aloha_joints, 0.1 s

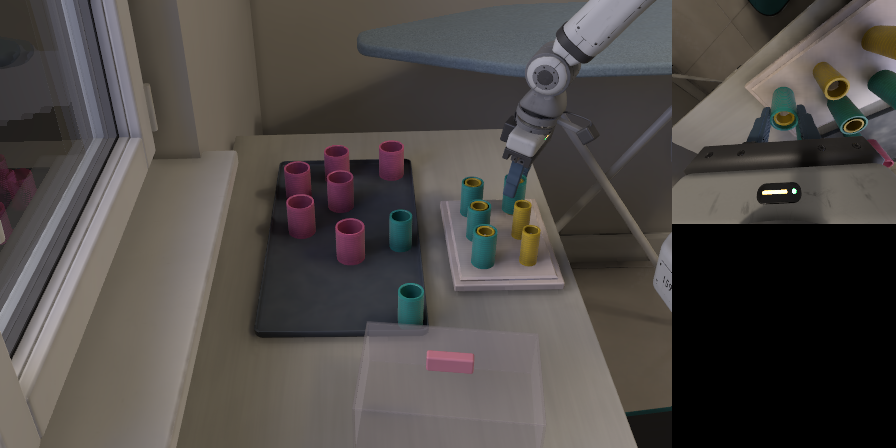R joints 37 10 135 0 25 1, 369 -237 79, 14 -11 -98, 62 79 0, 36. Torso joints 372. Camera 796 889 821, -8 -82 -57, -99 13 -4
[0.654, 0.171, 2.356, -0.002, 0.436, 0.014, 0.33, 0.372]

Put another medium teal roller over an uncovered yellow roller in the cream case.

[0.653, 0.187, 2.360, -0.002, 0.418, 0.015, 0.42, 0.372]
